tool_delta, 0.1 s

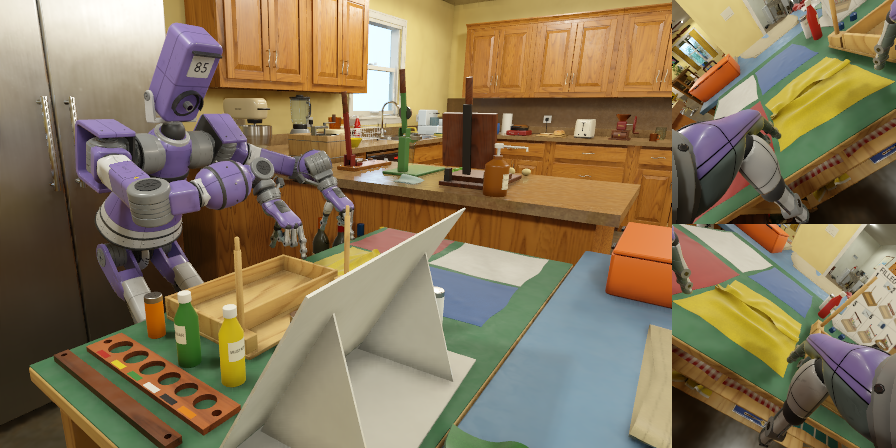R -128 380 1148, -5 100 4, 78 7 -62, 72, tips 15 -12 123, 16 105 124, 7 44 74, -10 40 66. L 7 379 1320, -5 100 4, -78 -7 62, 72, tips 14 13 122, 16 -105 124, 6 -44 75, -10 -40 67. Base. Camera 424, 0 26 97, 100 -1 0

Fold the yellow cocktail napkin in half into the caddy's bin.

R500500500500500500501t500499500i500501500m500500499r500500500 L500500500500500500499t501499501i500500500m500500499r500500499 B500500500
